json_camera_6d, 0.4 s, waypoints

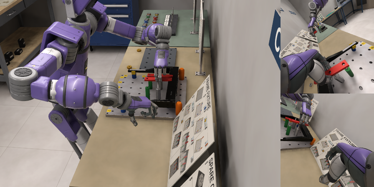R 14 99 1227, 21 77 60, 87 -43 25, 62, tips 15 8 124, 23 85 125, 6 85 126, -10 41 66. L 94 -78 1538, 6 83 55, 14 -55 82, 19, tips 14 -28 124, 24 -62 126, 6 -62 125, -10 -42 56. Base. Camera 924, -6 -83 -55
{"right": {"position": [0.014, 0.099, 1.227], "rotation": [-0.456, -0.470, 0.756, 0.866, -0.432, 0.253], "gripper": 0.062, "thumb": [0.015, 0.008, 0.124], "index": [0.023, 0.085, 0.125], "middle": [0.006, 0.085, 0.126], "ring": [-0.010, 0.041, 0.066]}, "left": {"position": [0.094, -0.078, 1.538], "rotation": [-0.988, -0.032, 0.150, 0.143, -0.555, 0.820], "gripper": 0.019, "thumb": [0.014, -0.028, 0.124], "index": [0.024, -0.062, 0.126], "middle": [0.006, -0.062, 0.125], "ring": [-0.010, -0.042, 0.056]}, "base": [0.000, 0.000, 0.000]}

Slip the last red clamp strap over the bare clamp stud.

{"right": {"position": [0.015, 0.098, 1.228], "rotation": [-0.456, -0.470, 0.756, 0.866, -0.433, 0.252], "gripper": 0.062, "thumb": [0.015, 0.008, 0.124], "index": [0.023, 0.085, 0.125], "middle": [0.006, 0.085, 0.126], "ring": [-0.010, 0.041, 0.066]}, "left": {"position": [0.092, -0.073, 1.539], "rotation": [-0.988, -0.037, 0.153, 0.148, -0.552, 0.821], "gripper": 0.004, "thumb": [0.016, -0.047, 0.118], "index": [0.022, -0.051, 0.122], "middle": [0.006, -0.053, 0.122], "ring": [-0.010, -0.042, 0.057]}, "base": [0.000, 0.000, 0.000]}
